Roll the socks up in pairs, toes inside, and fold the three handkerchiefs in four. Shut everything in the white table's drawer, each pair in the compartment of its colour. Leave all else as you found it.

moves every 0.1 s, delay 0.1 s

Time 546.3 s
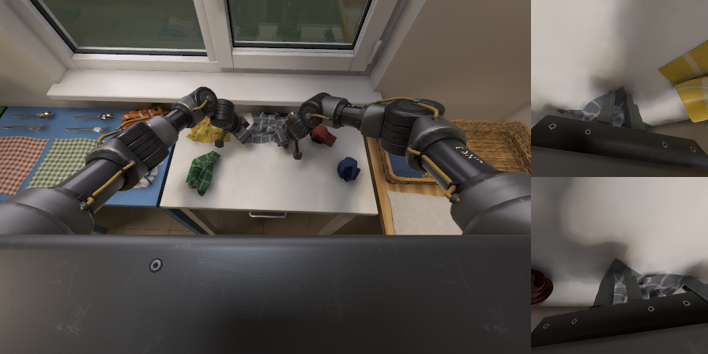C564 R517683381485592535408500461019e574590325 L480683384529593523439500579017e426602319 E500564

hold
R500503500500500500497 L500503500
hold
R500504500
hold
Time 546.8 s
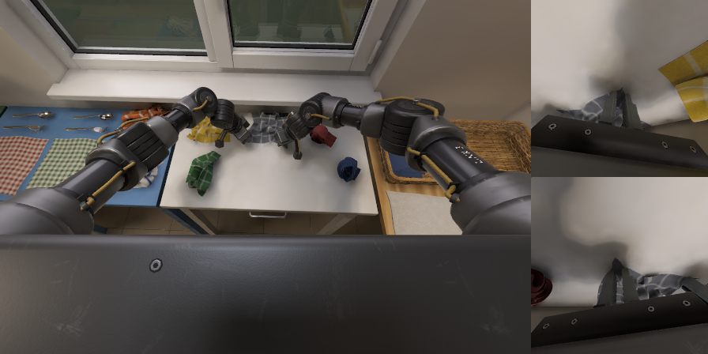C564 R517683381485592535408500460012e574590325 L480683384530593523439500579012e426602319 E500564

R500504500499500500497 L500504500499500500497
L500503500499500500497
R500503500500500499497 L500503500500500500505
R500504500 L500504500500500500506
R500504500499500500506 L499504500
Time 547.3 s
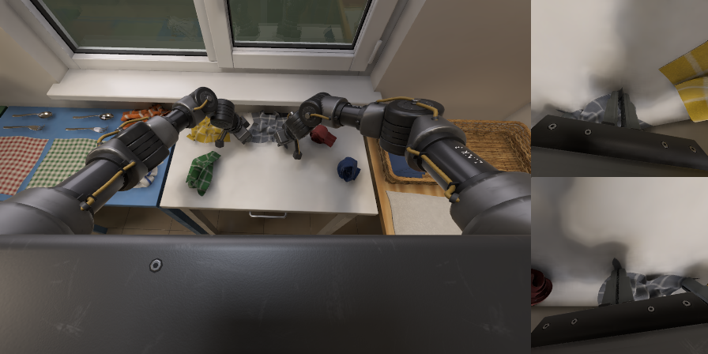C564 R517683381485592535408500460002e573590325 L480683384530593523439500579006e426602319 E500564

hold
hold
hold
R500503500500500500497 L499503500500500501497
hold
R500504500 L499504500
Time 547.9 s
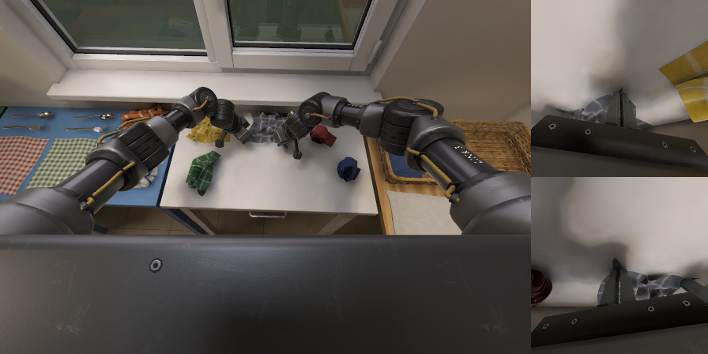C564 R517683381485593535408500461005e573590325 L480683384530593523439500579002e426602319 E500564

hold
hold
hold
R501500498500496500505 L499500496499499499500
R501495495501492500500 L499495492500497499500
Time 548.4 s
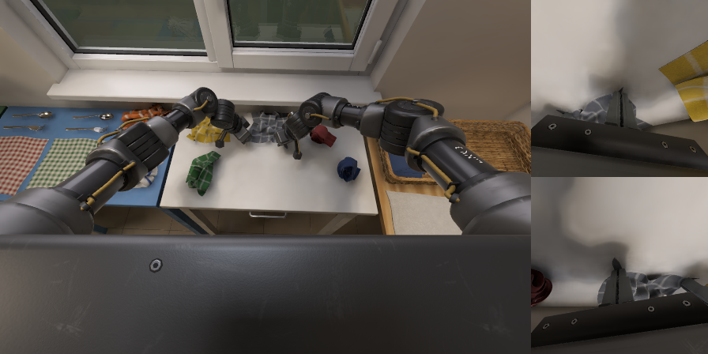C564 R517683381485592535408500460002e573590325 L480683384530593523439500579002e426602319 E500564

R502488492502489501500 L500488488501494498500
R502482489502487502500 L500482485502493498500
R504479488502486502500 L500479483502493497500
R505479487503486502500 L500479484502494497500
R506478486503488503500 L501479484503497497500
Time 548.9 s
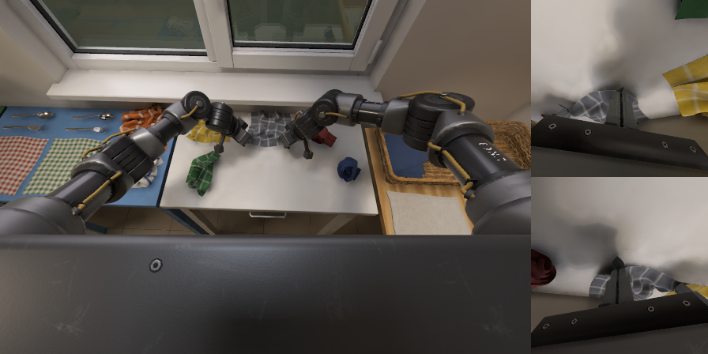C564 R518676376476591534418500443002e584586325 L480676378530591528431500573002e416607313 E500564

R507476486503491504500 L503476484503501496500
R508474486503493504500e530486495 L505475484503504496500
R510474485504494504500e530485494 L506474484503505496500
R511475485504495504500 L508475484503505496500
R511475484503495504500 L508475485503505496500
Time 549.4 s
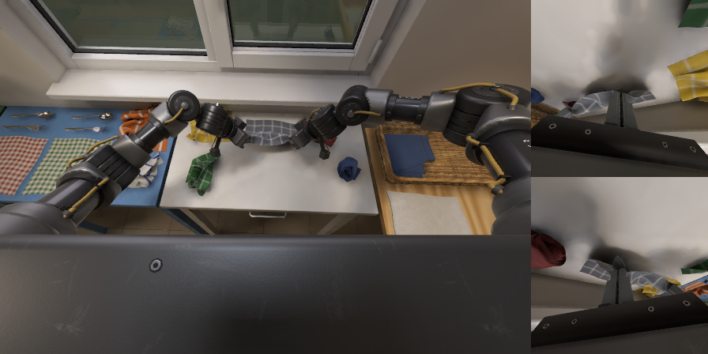C564 R523661367464586536429500429002e601579322 L482661368537587533433500574002e408609308 E500564

R511474484503495503500 L509475485503506496500
R511475484503495503500 L509475486503506496500
R511475484503495504500 L509474485503505496500
R511475484503495504500 L509475485503505496500e490490504
R512475484503495504500 L509475484502505496500e487485507
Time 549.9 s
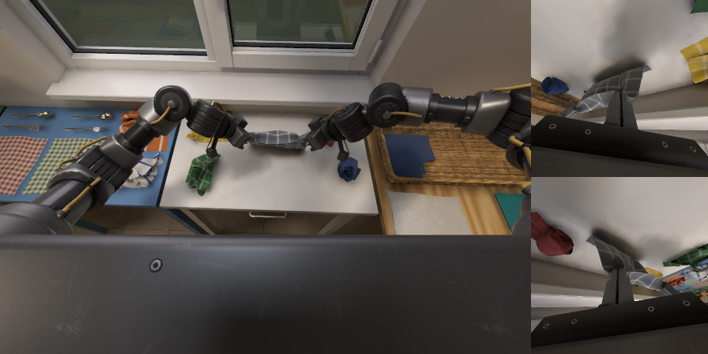C564 R529648359456582537436500423002e616573316 L487648360547581534440500580002e404609307 E500564

R511476484502495504500 L508475483502505496500e490487506
R511476483502495504500 L509475483502505496500e491485508
R511475483503495504500 L509476483502505496500e491485508
R511475483503495504500 L509475483502505496500e492485508
R511476482502495504500 L510475482502506496500e492483509
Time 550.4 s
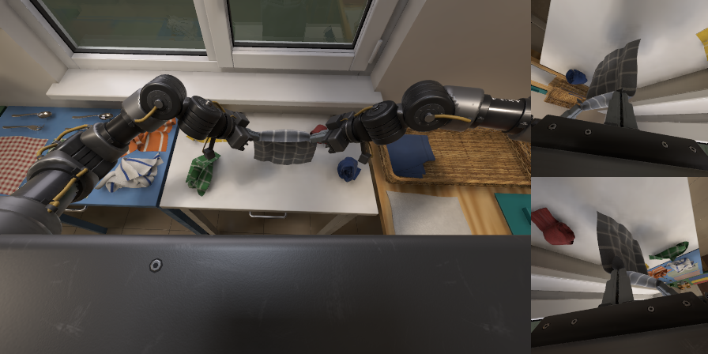C564 R535634350447576537443500418002e629567306 L491635351555576533448500585002e398601311 E500564

R511476482502495503500 L510476482502506496500e494484508
R511477483502495503500 L510477483502505496500
R509481487502495503500 L508482486501504497500
R506487490 L506487490501503498500
R502494495500498501500 L503493496
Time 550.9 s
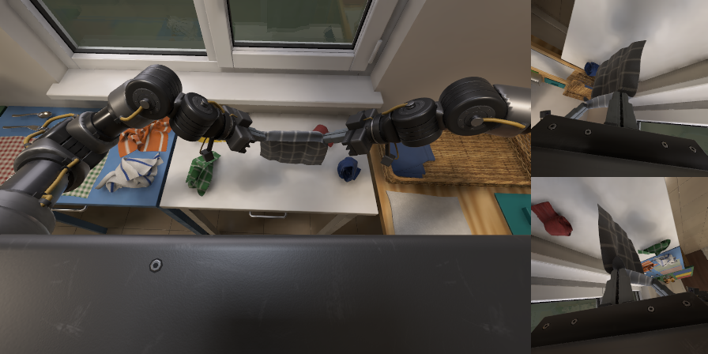C564 R540624342440572535449500414002e639561296 L496624343562572531455500589002e396595314 E500564

L501498499
hold
R500500500
hold
hold
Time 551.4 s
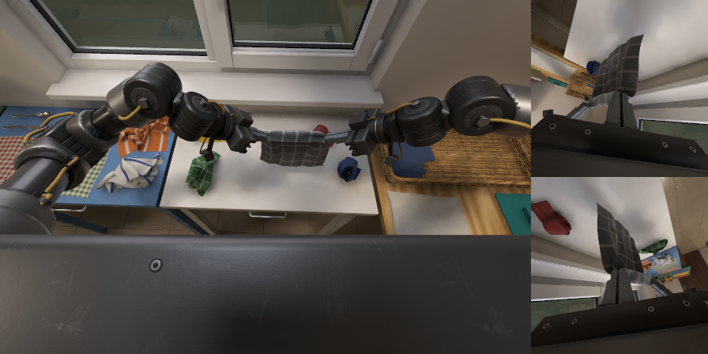C564 R541622341439571534451500413002e640560294 L497622342563571531456500590002e396594315 E500564

hold
hold
hold
hold
hold
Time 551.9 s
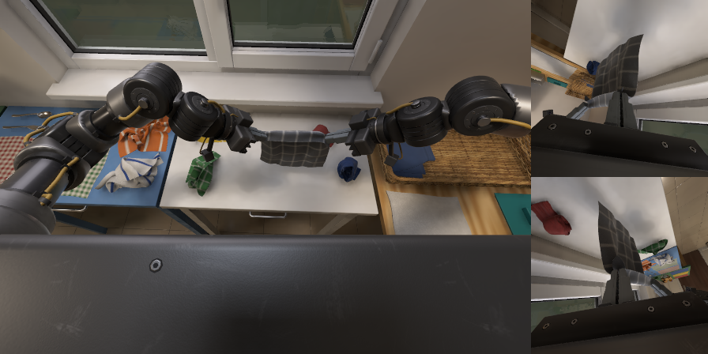C564 R541622341439571534451500413002e640560294 L497622342563571531456500590002e396594315 E500564

hold
hold
hold
hold
hold
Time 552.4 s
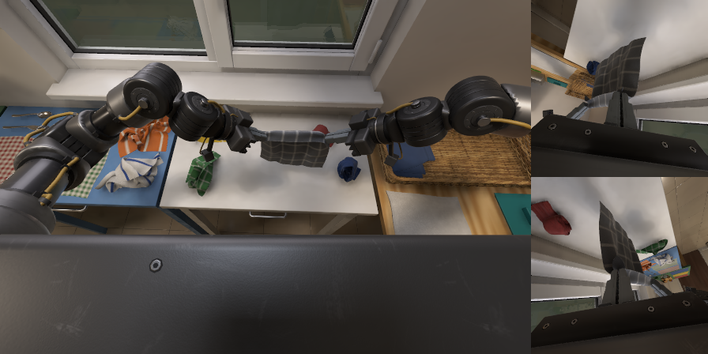C564 R541622341439571534451500413002e640560294 L497622342563571531456500590002e396594315 E500564

hold
hold
hold
hold
R500502494 L500502494
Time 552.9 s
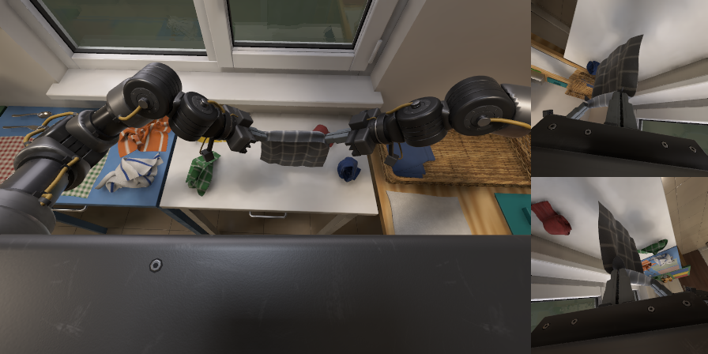C564 R541622341439571534451500413002e640560294 L497622342563571531456500590002e396594315 E500564

R500505487 L500505488500501500500
R500508481 L499508482
R500510479500499500500 L499510479500502500500
R500512478500498500500 L499512478
R500514478 L500514479
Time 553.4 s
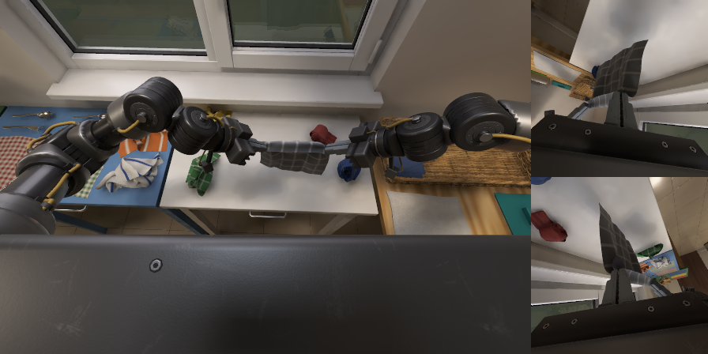C564 R541625334439572534451500413002e642563291 L496625335564571530457500590002e395597312 E500564

R500515479500499500500e503506492 L500515479500501501500
R499516480500499499500e502508494 L499516479499502501500
R499516481 L499517481499501501500
R499517482499500498500 L499518483499500502500
R500520487498501497500 L499520487499500503500
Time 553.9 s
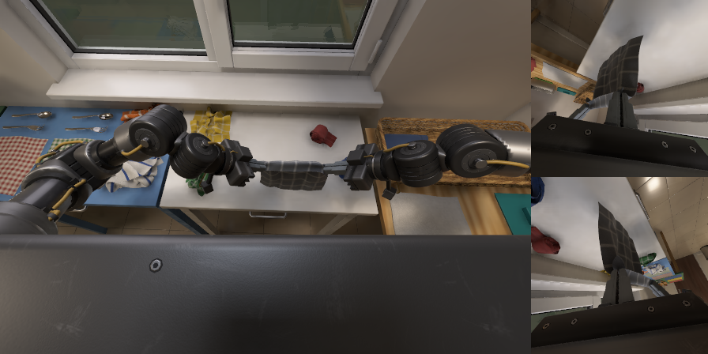C564 R541633323439572533453500412002e643568287 L496634324563572528459501591002e394604306 E500564

R500521494498501498500 L500521494499499503500
R500519507499502498500 L500519506499498502500
R501516517499503497500 L500515517499497502500
R501513522499503497500 L500513521499497502500
R501513523499503498500 L500512523499497502500
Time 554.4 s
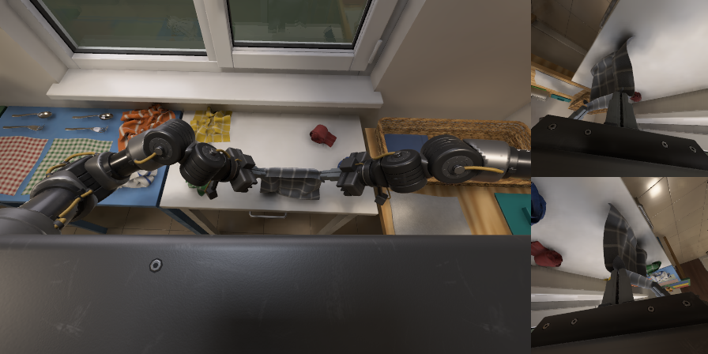C564 R541644324444576533450500413002e641573289 L496644325559576528456500590002e396610302 E500564

R501513522498503498500 L500513522499497503500
R501514520498504498500 L500514521499496503500
R501515520499504497500e490502514 L501515520499496502500
R501516520499503497500 L501516520499497502500
R501515520499503497500 L500516519499497503500
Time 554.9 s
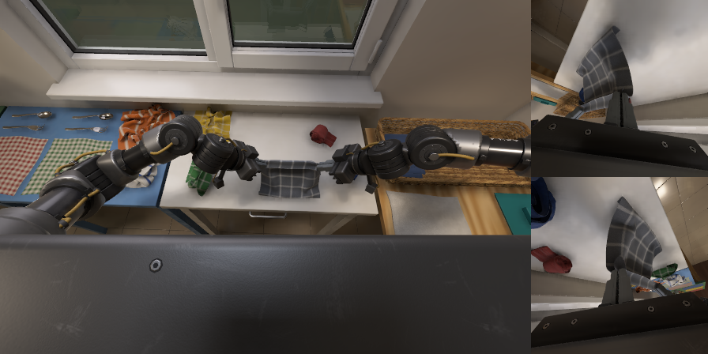C564 R541652335449579534445500417002e635576295 L497652337553579530451501587002e399611303 E500564

R501516519498503498500 L500516519498497503500
R501516519498503498500 L501515519498497502500
R501516519499503497500 L500515520499497502500
R500515520499503497500 L500515520499497502500
R500515520498503498500 L500515520499497502500
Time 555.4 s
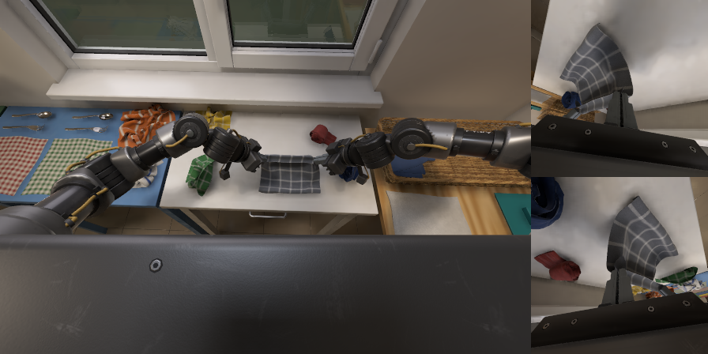C564 R541661346454582534440500420002e629579301 L497661347548582530446501584002e404612304 E500564

R501515520498504498500 L500515520499496502500
R501515519499504498500 L501515519499496502500
R501511516 L501511515499497502500
R501507511500502499500 L500507511
R500503505 L500503505
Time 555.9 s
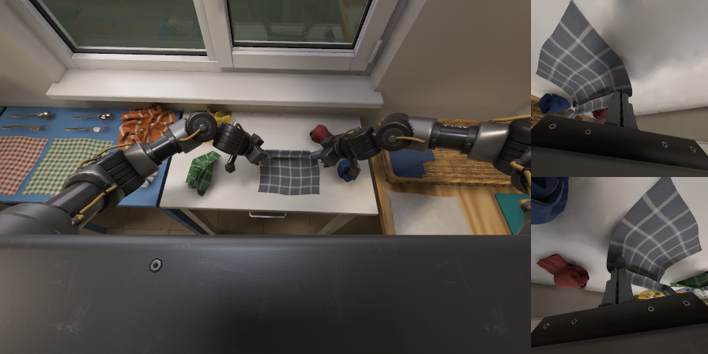C564 R542668355458584534436500423002e622582306 L497668357544585531442501581002e410612306 E500564

L499501501
hold
hold
R501500500
hold
R501500501
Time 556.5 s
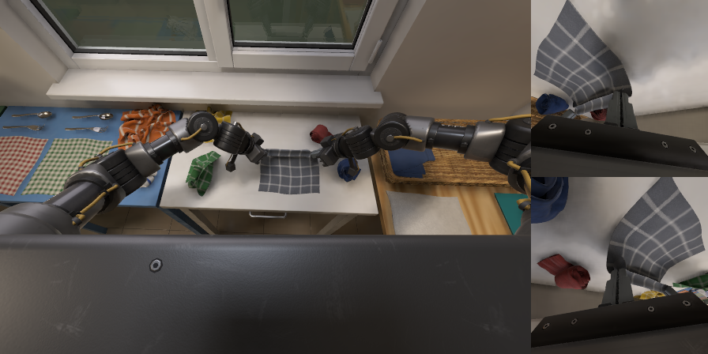C564 R542668356459584535436500423002e622583307 L497668358544585531442501581002e411612307 E500564

R501500501
hold
hold
R500500494499500499500 L500500495500499501500
R500500488499501499500e502497500 L499500489500498502500
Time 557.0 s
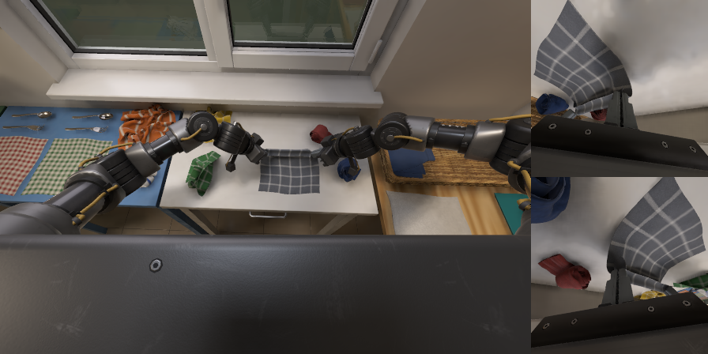C564 R542668356459584535436500423002e622583307 L497668358544585531441501581002e411612307 E500564

R500501483499502498500 L499501483499498502500
R499501479498502498500 L499502479498498502500
R499503477498502498500 L499503478498497502500
R499504479498502498500 L499504479498497503500
R500506479497502497500 L499506479498498503500e501503496
